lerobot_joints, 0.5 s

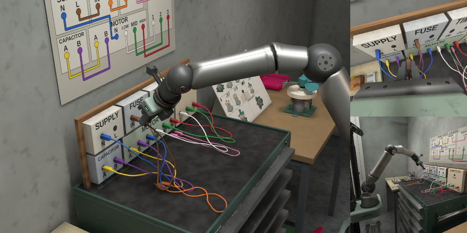R joints 12 29 45 80 -56 52 60, 705 140 1164, 65 -12 -75, -19 -98 -1, 12. Torso joints 498. Camera -7 1069 1732, 49 -76 -43, -85 -53 -3
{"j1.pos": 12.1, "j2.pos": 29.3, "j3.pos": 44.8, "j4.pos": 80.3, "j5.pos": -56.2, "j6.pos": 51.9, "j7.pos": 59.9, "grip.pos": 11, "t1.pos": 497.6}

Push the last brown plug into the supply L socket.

{"j1.pos": 11.1, "j2.pos": 36.7, "j3.pos": 47.8, "j4.pos": 74.7, "j5.pos": -58.8, "j6.pos": 47.8, "j7.pos": 50.5, "grip.pos": 0, "t1.pos": 497.6}
